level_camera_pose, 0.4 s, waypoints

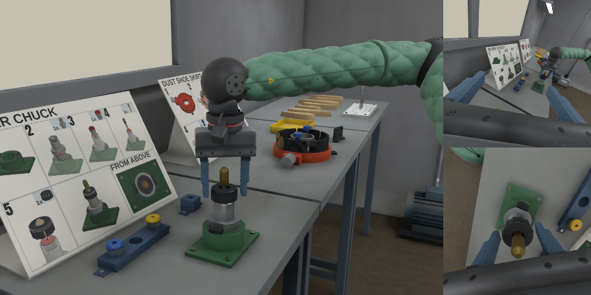R 7 306 747, 0 100 1, -99 0 -10, 62. L -316 75 271, 10 14 99, 99 -3 -10, 110. Base. Camera 429, 0 28 96, 100 0 0
R502577437500600501401500490062 L421519318510514599599497490110 B500500500

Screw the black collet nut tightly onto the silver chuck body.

R502577437500600500446500416062
